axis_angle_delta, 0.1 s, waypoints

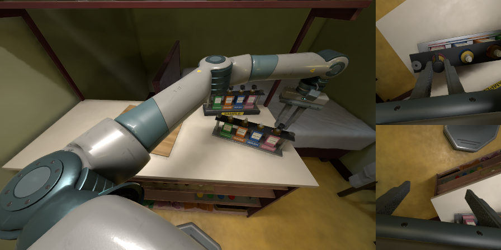R 438 -284 257, 0 0 -100, 0 100 0, 128. L 691 -78 160, 0 0 -100, -16 99 0, 26. Base. Head 34 44. Camera 121 44 554, 59 40 -70, 56 -83 0

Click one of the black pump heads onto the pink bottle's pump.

right position: 0.0 0.0 0.1; rotation: -0.62 -0.79 0.06 0.1
left position: 0.1 0.0 0.2; rotation: 0.37 0.91 -0.20 0.2; gripper: 0.0
base: 0.0 0.0 0.0
head: -0.7 -0.1
